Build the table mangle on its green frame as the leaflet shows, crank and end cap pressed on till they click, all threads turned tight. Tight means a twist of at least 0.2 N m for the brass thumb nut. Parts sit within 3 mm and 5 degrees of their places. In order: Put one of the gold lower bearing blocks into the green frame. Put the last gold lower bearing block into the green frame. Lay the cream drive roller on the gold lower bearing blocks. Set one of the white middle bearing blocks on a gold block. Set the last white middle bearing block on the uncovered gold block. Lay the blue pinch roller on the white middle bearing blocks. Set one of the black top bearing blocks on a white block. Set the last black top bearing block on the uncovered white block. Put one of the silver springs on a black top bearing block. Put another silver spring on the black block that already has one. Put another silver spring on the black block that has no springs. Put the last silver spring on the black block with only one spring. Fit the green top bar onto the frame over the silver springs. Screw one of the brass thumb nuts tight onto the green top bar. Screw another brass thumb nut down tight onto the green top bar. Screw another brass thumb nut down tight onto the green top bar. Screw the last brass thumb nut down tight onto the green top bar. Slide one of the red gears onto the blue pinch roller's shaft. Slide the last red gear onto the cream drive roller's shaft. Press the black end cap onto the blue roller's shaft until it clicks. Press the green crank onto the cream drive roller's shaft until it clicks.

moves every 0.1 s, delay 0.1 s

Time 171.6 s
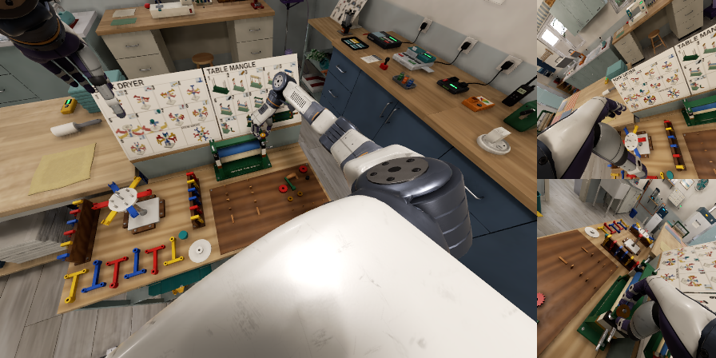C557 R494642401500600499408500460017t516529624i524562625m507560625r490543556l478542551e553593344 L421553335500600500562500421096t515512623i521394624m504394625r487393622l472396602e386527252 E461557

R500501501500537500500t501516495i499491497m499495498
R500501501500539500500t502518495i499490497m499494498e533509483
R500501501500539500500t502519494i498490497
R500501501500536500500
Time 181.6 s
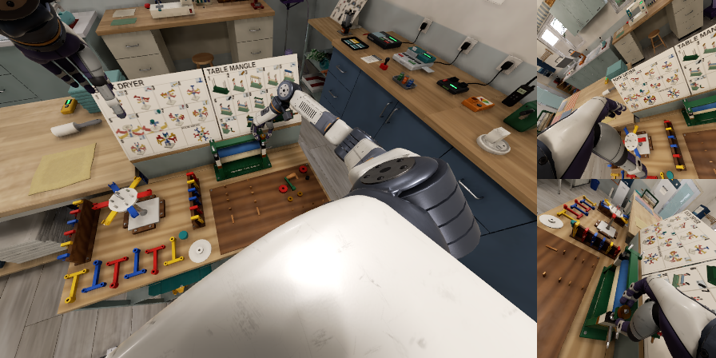C557 R494643400499600499400499496021t515528624i524564626m507564625r490540566l478539559e564597338 L421554335500600500562500421096t515512623i521394624m504394625r487393622l472396602e386527252 E461557

Rt501505498i499498499m499497498
Rt502517494i498493497m499491495r500501498l501500499
Rt503527489i497486495m499485493r500500497l501500497
R500500500500503500500t504531487i497485494m499484492
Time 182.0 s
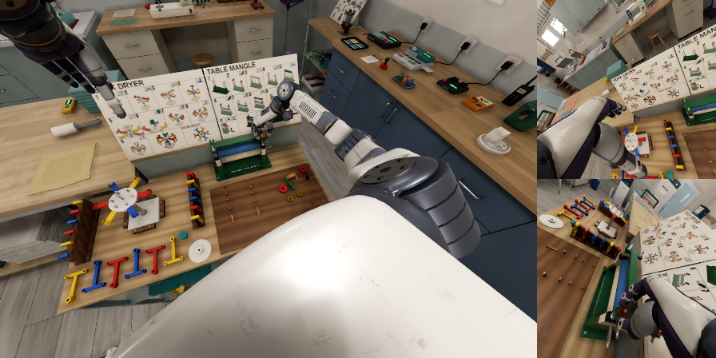C557 R494643400499600499400499496017t515530624i524561625m506563625r490540565l479539559e564597338 L421554335500600500562500421096t515512623i521394624m504394625r487393622l472396602e385527252 E461557

R500500500501510500500i497485494r500500497
R499500501501514500500m500484493r500500497l500500498
R499499501500516500500l500500498
R499500501500516500500r500500497l500501498
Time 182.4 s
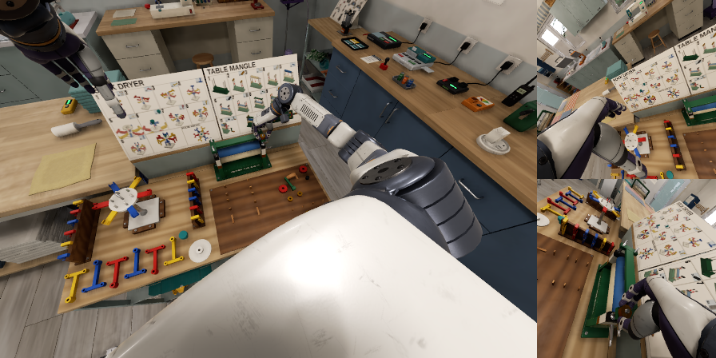C557 R494643400500600500400500510015t513531624i523560625m505562625r490540561l479540555e567598337 L421554336500600500562500421096t515512623i521394624m504394625r487393622l472396602e385527253 E461557

R499500502500516500500
R499500502500516500500i498486495r500501497l500501498
R499500502500517500500
R499500502500517500500
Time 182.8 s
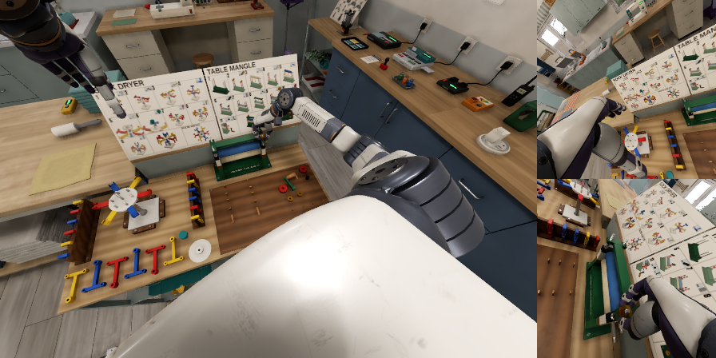C557 R494643400500600499406500535015t512531624i524559625m506562625r491541558l479541553e571600334 L421554336500600500562500421096t515512623i521394624m504394625r487393622l472396602e385527253 E461557

R499500502500517500500t508531487r499501499l500501498
R499500502500516500500
R499500502501516500500
R499500502501513500500t510531487r500501499
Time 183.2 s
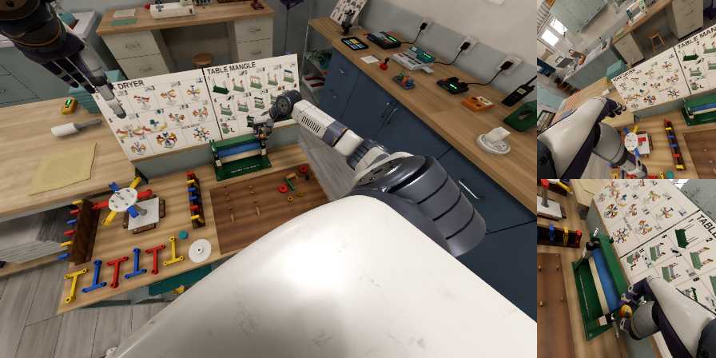C557 R494643400499600500417500556015t510530624i525558625m506562625r490542557l478542551e573601331 L421554336500600500562500421096t515512623i521394624m504394625r487393622l472396602e385527253 E461557

R500500502500507500500
Rt513531487r500501499
hold
hold
Rt514531487m499483492r500501500
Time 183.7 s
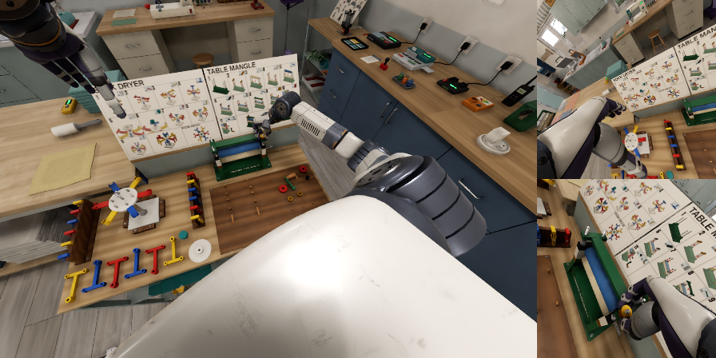C557 R494643400499600500420499560015t509530624i525558625m506563625r490543556l478542551e573602331 L421554336500600500562500421096t515512623i521394624m504394625r487393622l472396602e386527253 E461557

R500500502500505499500
R500500503500512499500
R500500502500517500500t514532486
R500500502500518500500
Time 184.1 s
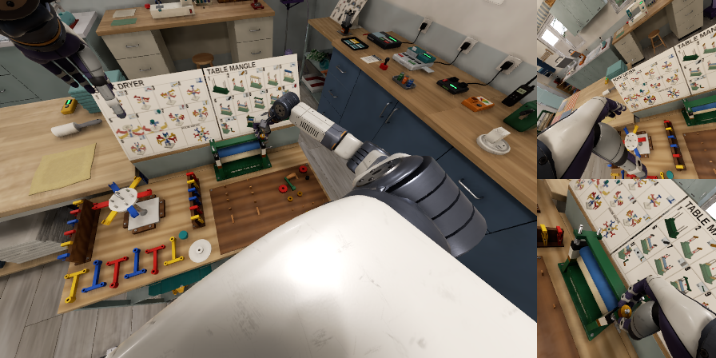C557 R494643400500600500427500568015t512530624i525558625m506562625r490543556l478542551e573602330 L421554336500600500562500421096t515512623i521394624m504394625r487393622l472396602e386527253 E461557

R500500502500519500500
R500500502500519500500
R501500502500519499500
R501500502500519499500i496486494
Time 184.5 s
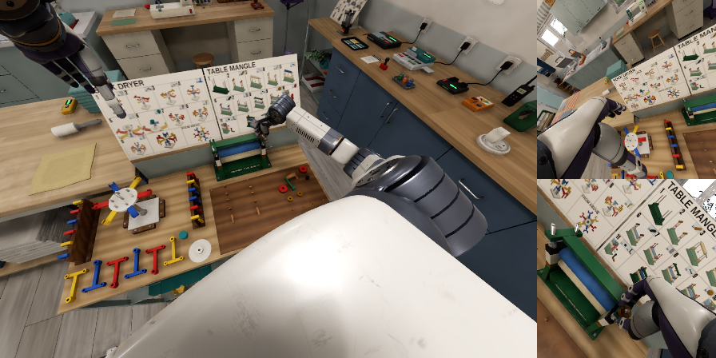C557 R494643400499600500450500586015t513530624i525559625m506562625r490543556l478542551e570606328 L421554336500600500562500421096t515512623i521394624m504394625r487393622l472396602e386527253 E461557

R501500502500519499500
R501500502500519500500
R502500502500515500500
R502500502500508499500
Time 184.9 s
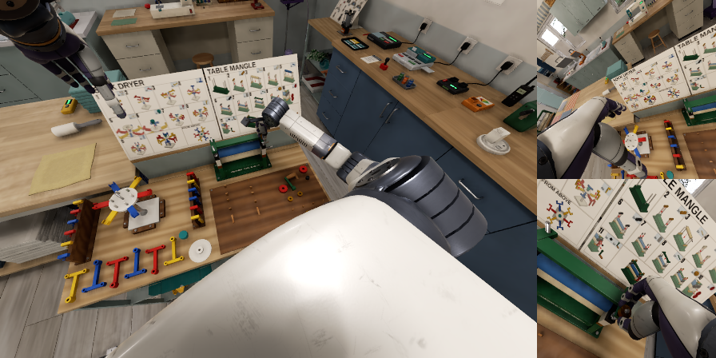C557 R494643400499600500472500596015t512530624i525559625m506562625r490543556l478542551e566610326 L421554336500600500562500421096t515512623i521394624m504394625r487393622l472396602e386527253 E461557

Rt514532486
R502500502500502499500
hold
hold
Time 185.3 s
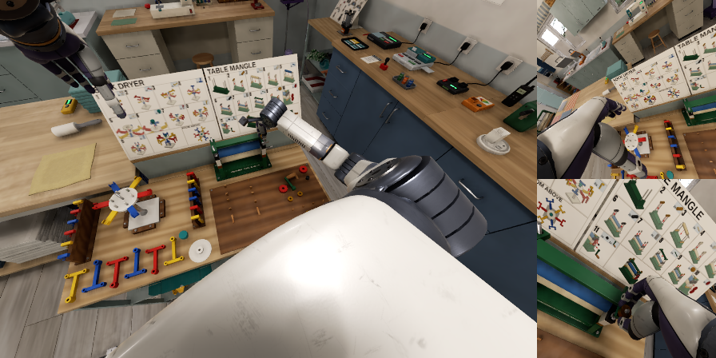C557 R494643400499600500474500597015t513530624i525559625m506562625r490543556l478542551e565610326 L421554336500600500562500421096t515512623i521394624m504394625r487393622l472396602e386527253 E461557

R502500502500508500500e496501502
R502500502500515500500
R503500502500519499500
R504500502500518498500t506530487i496485494m499480491
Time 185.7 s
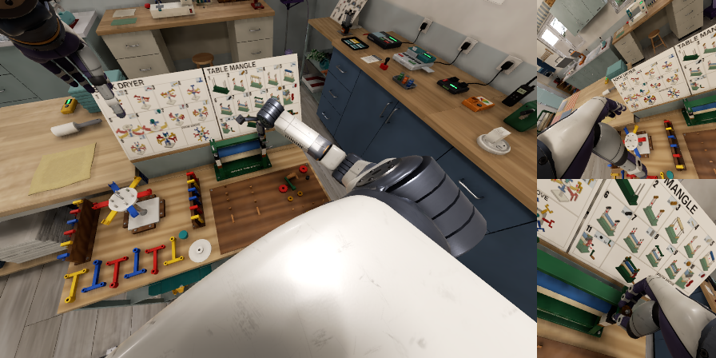C557 R494643401499600500490500599001t527542620i524555624m506562625r490543556l478542551e562611326 L421553335500600500562500421096t515512623i521394624m504394625r487393622l472396602e386527252 E461557

R505499500500512499500t492519492m499483493
Rt491511495i498487495
Rt491510495m500487494
Rt491509496
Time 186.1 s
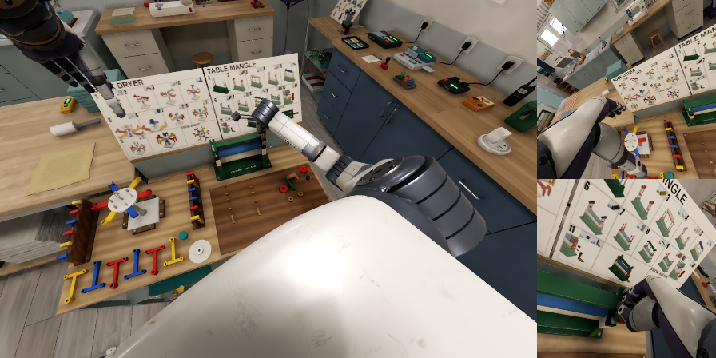C557 R494643401498600501500499600000t528551618i522554624m505557624r490543556l478542551e560612325 L421554335500600500562500421096t515512623i521394624m504394625r487393622l472396602e386527251 E461557

Rt493507497i499489496m500488494
R505500495t493500500i500495498m500494496r500499502l500499501
Rt491485505i501506501m500504500r500499503l501499503
Rt490475506i501514501m501511500r500498508l501498507
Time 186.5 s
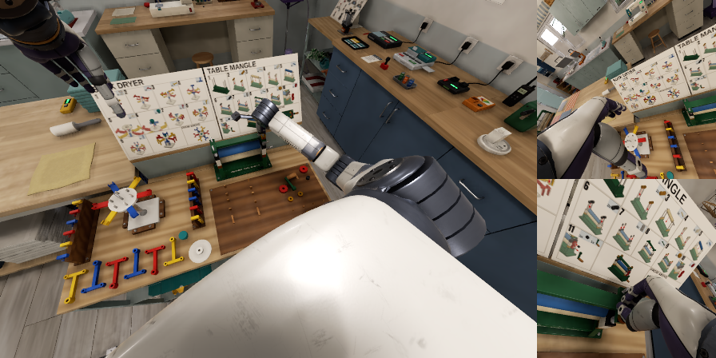C557 R494643401499600501500499600000t528550618i523554624m506558624r490542558l478541552e560612325 L421554335500600500562500421096t515512623i521394624m504394625r487393622l472396602e386527252 E461557

Rt489472507i501514502m500512501r500498507l500499505
Rt487469506i500510501l500499503
Rt482469505r500499503l500500502
R506505496498500498500t480467504
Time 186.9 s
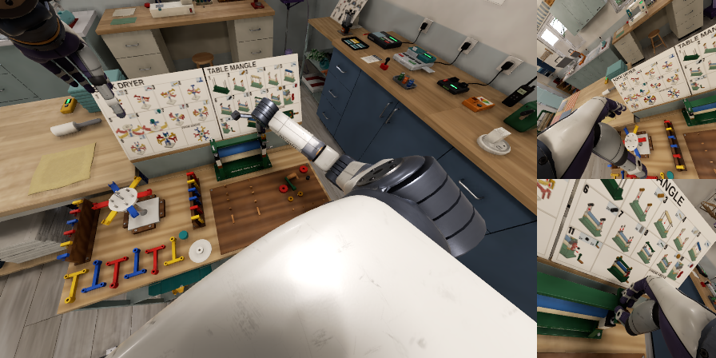C557 R494642401499600501501499600023t523531623i524569626m506569625r490540565l478539557e560612326 L421554335500600500562500421096t515512623i521394624m504394625r487393622l472396602e386527252 E461557

Rt481476501m500499500
Rt498500500l500500501
R499500500500497500500t505511500
R497501500500482500500t508514500
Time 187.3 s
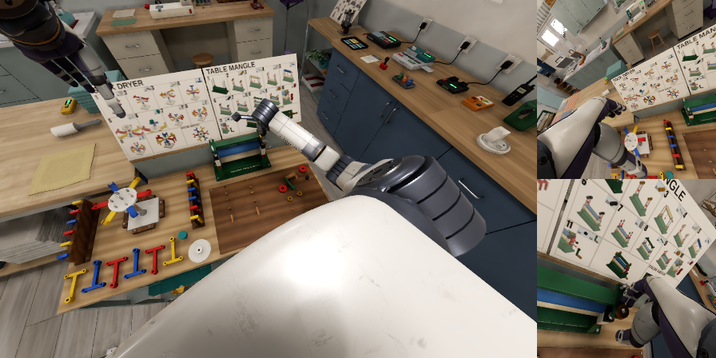C557 R494643401500600500500500600038t510515625i524569626m506568625r490540566l478540559e559612326 L421553335500600500562500421096t515512623i521394624m504394625r487393622l472396602e385527253 E461557

R497501499500465500500t505509500
R500500499499457500500
R501501499499455500500t501502500
R501501500500455501500
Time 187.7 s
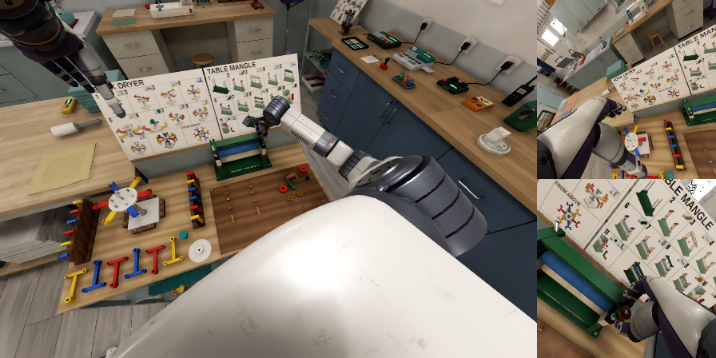C557 R494643401501600500447501585030t515524624i523569626m506568625r490540566l478540559e570605329 L421553336500600500562500421096t515512623i521394624m504394625r487393622l472396602e385527253 E461557

R500501500500455501500
R500501500499455501500
R500501500499455500500
R501501500500455500500i501500500
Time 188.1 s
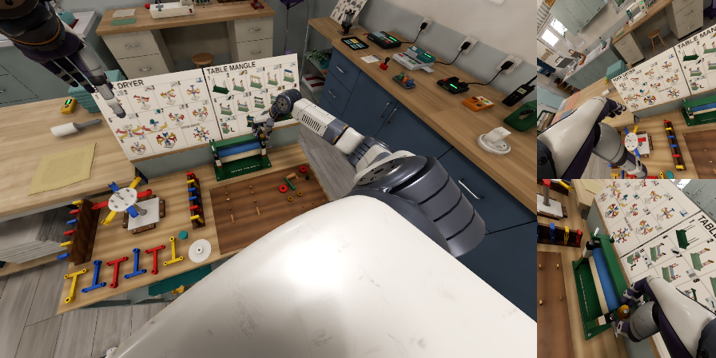C557 R494643400501600500406501535029t515525624i523569626m506568625r490540566l478540559e572598335 L421553336500600500562500421096t515512623i521394624m504394625r487393622l472396602e386527253 E461557

R501500500500458501500
R500499500500473501500m500501501
hold
R500500500500498500500i499500500m500501500
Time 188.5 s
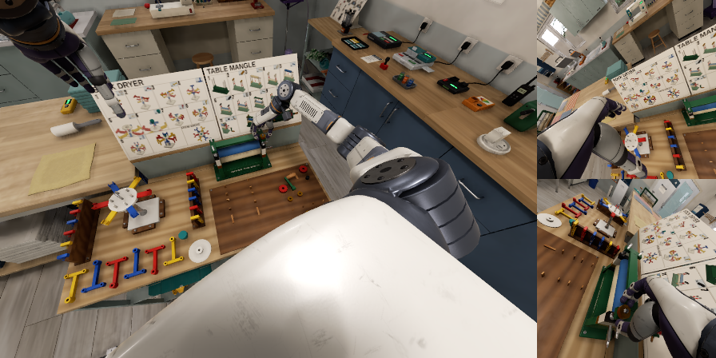C557 R494643400500600500400500496029t515525624i524569626m506568625r490540566l478540559e566596338 L421553335500600500562500421096t515512623i521394624m504394625r487393622l472396602e386527252 E461557

hold
hold
hold
Rt500506500i500494500m500494500
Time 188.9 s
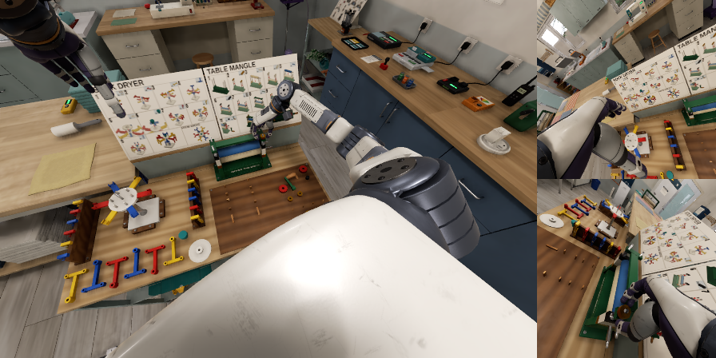C557 R494643400499600500400499495029t515525624i523569626m506569625r490540566l478540559e565596339 L421553336500600500562500421096t515512623i521394624m504394625r487393622l472396602e386527253 E461557

Rt500504500i500497500m500498500
Rt501512497i500494498m500495498r500501498l501500499
Rt502521493i499491497m500491496r500500497l501500497
Rt503528490i499488496m500488495r500500497
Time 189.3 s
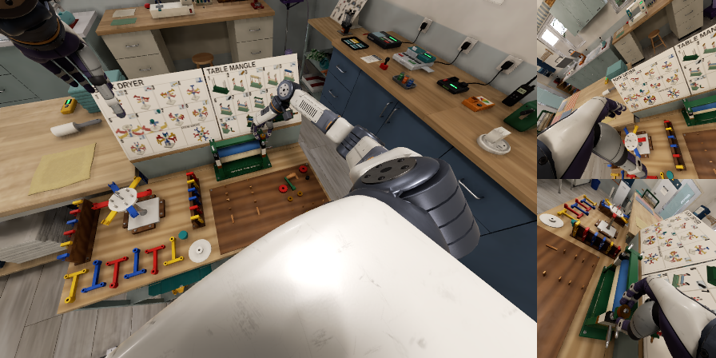C557 R494643400500600500400500495020t515529624i523564625m506565624r490540565l479540558e565596339 L421553336500600500562500421096t515512623i521394624m504394625r487393622l472396602e386527252 E461557

Rr500500497
R499499500500501500500i498488496m499489496r500500497l500500498
R499499500500507500500t502525490r500500497l500500498
R498499500500513500500r500500497l500501498
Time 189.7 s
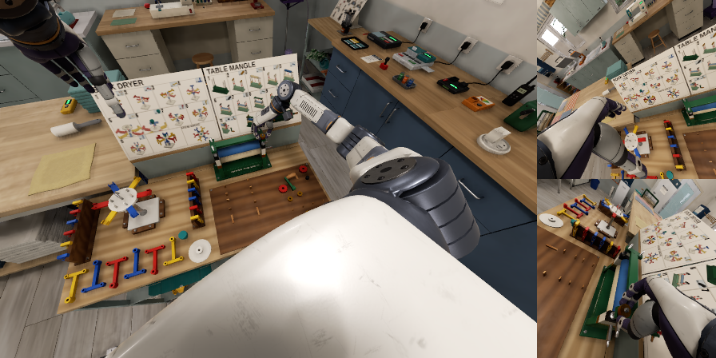C557 R494643400500600500400500497016t515531624i524562624m506563624r490540561l479540555e565596339 L421553335500600500562500421096t515512623i521394624m504394625r487393622l472396602e386527252 E461557

R499499501500516500500t503526490r500500497l501501498
R499499501500516500500
R498500501500516500500m500488495r500501498l500501498
R498500502501516500500
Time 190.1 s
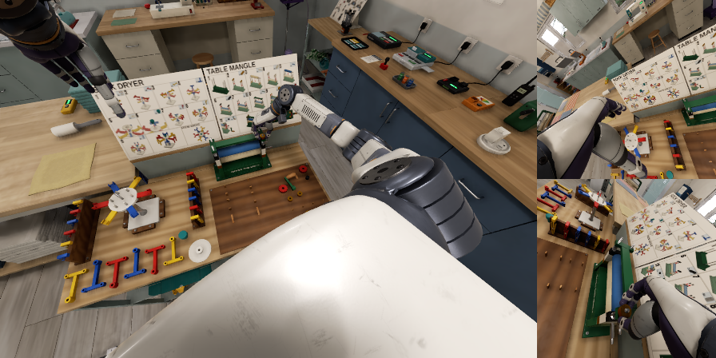C557 R494643400500600499402500519016t512531624i523561624m505563624r491540558l479541553e569597337 L421553336500600500562500421096t515512623i521394624m504394625r487393622l472396602e385527253 E461557

R499499502501516500500t508526490i498491497
R499499503500517500500r499501499l500501499
R499499503500517500500
R500499504501517500500t512526490i498491497r499501499
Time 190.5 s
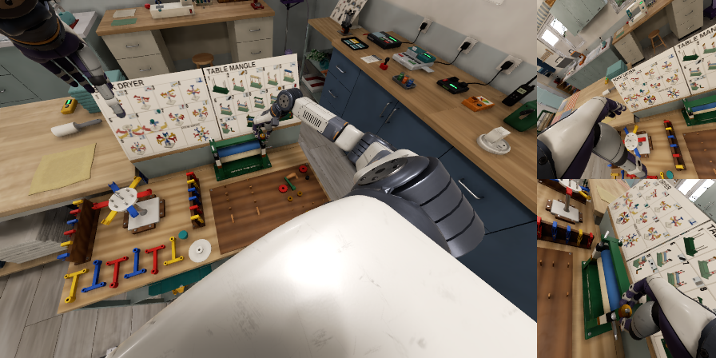C557 R494643400500600499409501541015t509532623i524560624m506563624r490541557l478542551e573597335 L421553336500600500562500421096t515512623i521394624m504394625r487393622l472396602e385527253 E461557

R500499504501517500500
R500499505501516500500t515526490r500502499
R500499505501511500500
Rt516526489i497489496m500490496
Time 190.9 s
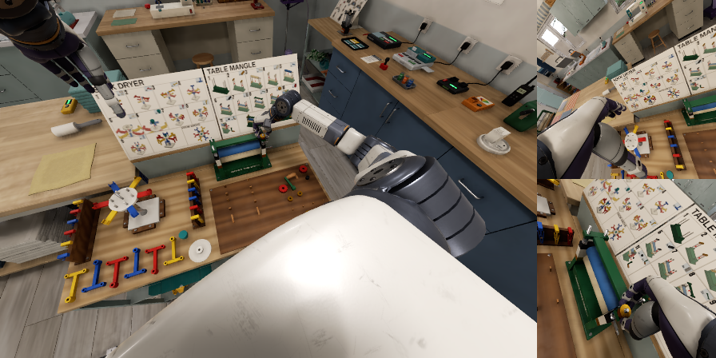C557 R494643401500600500420500560014t510532623i524561624m506561624r490543556l478542551e575599332 L421553336500600500562500421096t515512623i521394624m504394625r487393622l472396602e386527253 E461557

hold
R499499500
R499500500500502500500
R499500500500508500500
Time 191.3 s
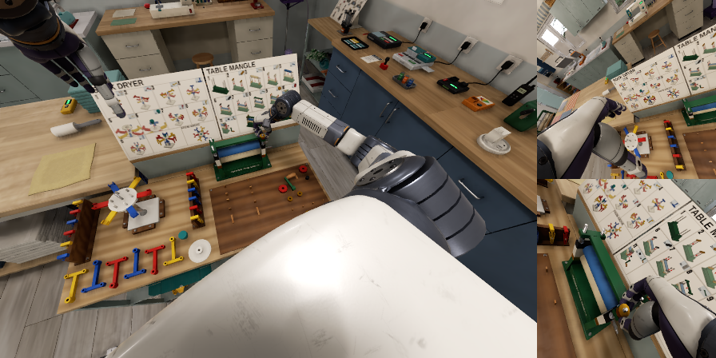C557 R494643401500600500421500561014t511532623i524562625m506561624r490543556l478542551e575599332 L421553335500600500562500421096t515512623i521394624m504394625r487393622l472396602e385527252 E461557

R499499500500514500500
R499499500500517500500t515526489i498487495m499493497
R498499500500518500500
R498499500500512500500i497485494
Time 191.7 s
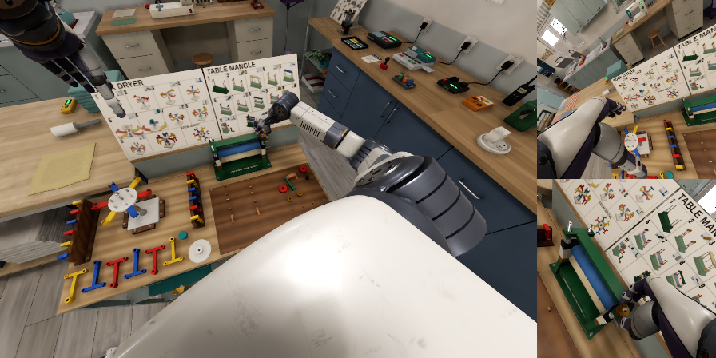C557 R495643401500600500433500575013t511533623i525563625m505558623r490543556l478542551e574600331 L421553335500600500562500421096t515512623i521394624m504394625r487393622l472396602e385527252 E461557

Rt516526489m500497498
hold
Rt518526489i496485494
Rt513520493i497488496m500498499
Rt505507499i499496499m500499500
Rt500499500i500501500m500501500
Rt500497500i500503500m500503500
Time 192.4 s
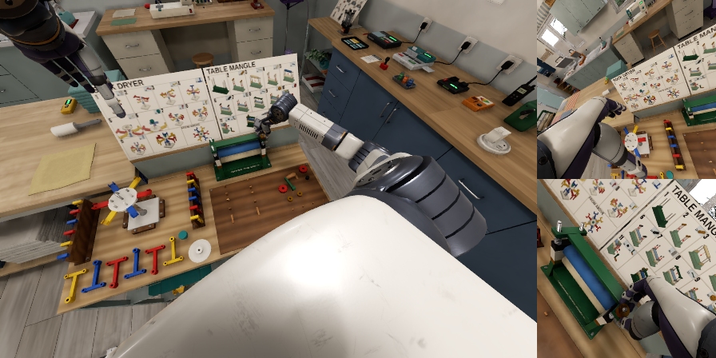C557 R495643401500600500439500579013t509532623i525563625m505558623r490543556l478542551e574601330 L421553335500600500562500421096t515512623i521394624m504394625r487393622l472396602e385527252 E461557

Rt501495500i500505500m500505500
hold
Ri500501500
Rt502499500
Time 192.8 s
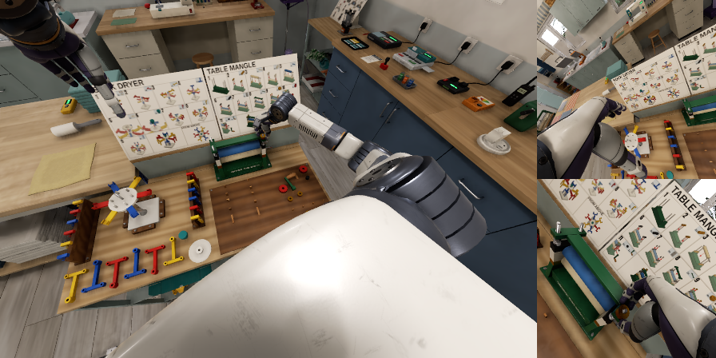C557 R494643401500600500439500579023t509527623i525568625m505563623r490543556l478542551e574602330 L421553335500600500562500421096t515512623i521394624m504394625r487393622l472396602e386527252 E461557

R500500500500497500500
R499501499500482500500t501500500
R498501498500466500500
R500500498500458500500t500501500
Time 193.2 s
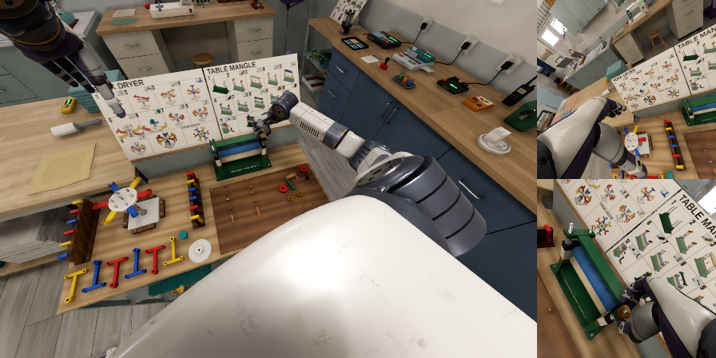C557 R494643400500600500422500562024t510526623i525567625m505563623r490543556l478542551e575599332 L421553336500600500562500421096t515512623i521394624m504394625r487393622l472396602e386527253 E461557

R501500499500456500500e488492512
R501500501500456500500t500499500
R500500500499459501500
R500499499499474501500
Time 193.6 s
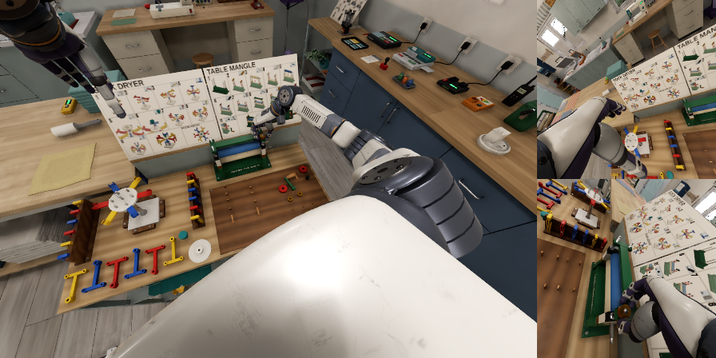C557 R494643400500600500401500511024t510527623i525567625m505564623r490543556l478542551e570596336 L421554335500600500562500421096t515512623i521394624m504394625r487393622l472396602e385527252 E461557

R500499500500490500500
Rt501500500i500501500m500501501r500499502l500499501
hold
R500500499500500500500t503500501m501503502r500497504l501498505
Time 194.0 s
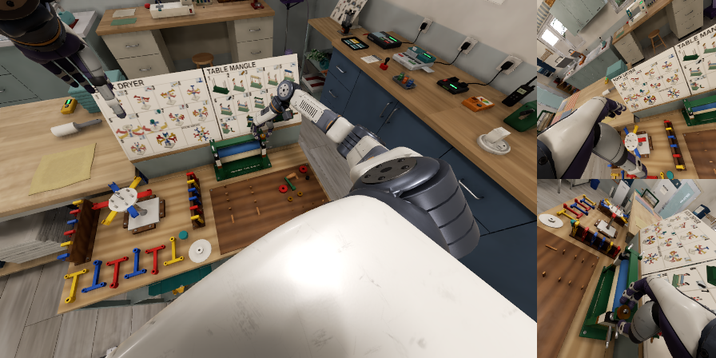C557 R494643400500600500400500496025t511526623i525567625m505564623r490542557l478542552e565595339 L421554336500600500562500421096t515512623i521394624m504394625r487393622l472396602e386527253 E461557

Rt503499501i499501501m501503502r500498506l500499503
Rt504510501i499490501m501493502r500498508l501498507
Rt503504500i499499500m500499500
Rt502513497i499495498m500494498r500500501l501499502
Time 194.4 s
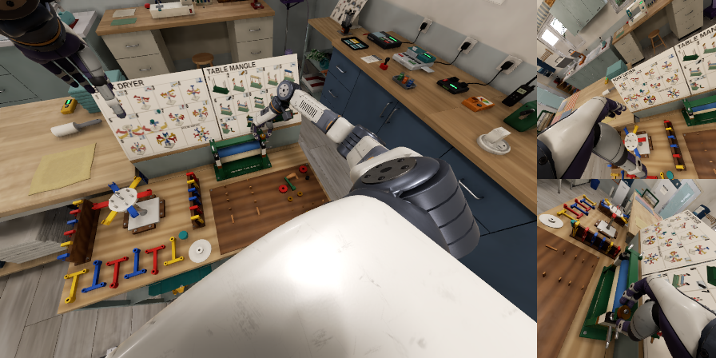C557 R494643400500600500400500496021t514527625i524564626m506563626r490540564l479539557e566595339 L421554335500600500562500421096t515512623i521394624m504394625r487393622l472396602e386527252 E461557

Rt503522492i498494496m500492495r500500497l500500498
Rt503527489i498490496m500488494l501500497
R499500500t503525490r500500497
R499500500500503500500t502525490i499489497m499486494r500500497l501501498
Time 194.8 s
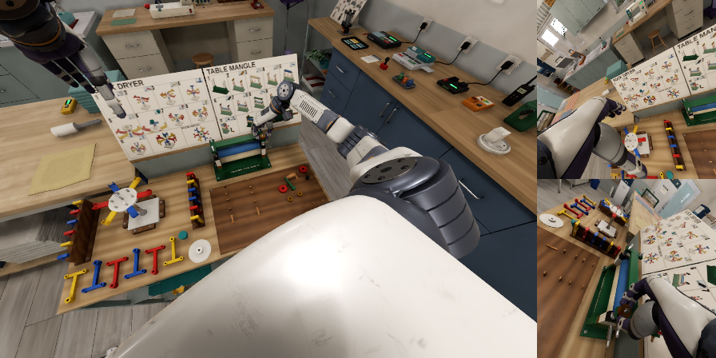C557 R494643400500600500400500496016t515531624i523562624m507563624r490540563l479539556e565595339 L421554335500600500562500421096t515512623i521394624m504394625r487393622l472396602e385527252 E461557

R498499500500510500500l500501498
R498499500500515500500r500500497l500500498
R499500500500516500500t503526490i498491497m499487495r500501497l500500498
R499500501500516500500
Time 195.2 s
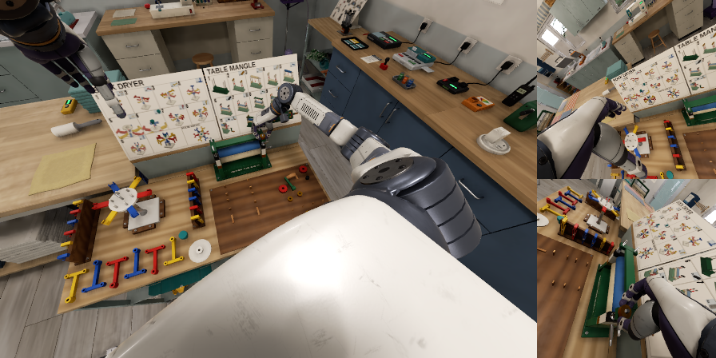C557 R494643400500600499401500513016t512531624i524560624m506563625r490540559l479540554e569596337 L421554336500600500562500421096t515512623i521394624m504394625r487393622l472396602e385527253 E461557

R499500502501516500500
R499500502501516500500t507526490m500486494r500501498l500501498
R499500503500516500500
R499500503500517500500
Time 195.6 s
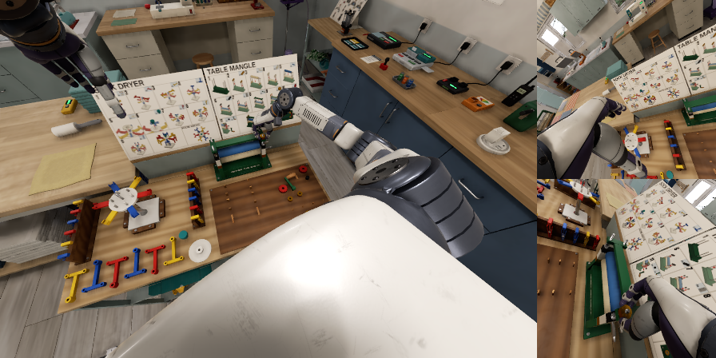C557 R494643400500600500405500532015t510531623i523559624m506564625r490541557l479540552e572597335 L421554336500600500562500421096t515512623i521394624m504394625r487393622l472396602e385527253 E461557

R500499503500517500500t511526490r499502499l500501499
R500500504501517500500
R500500504501517500500
R501499504501513500500t515526490i498494498m498485494
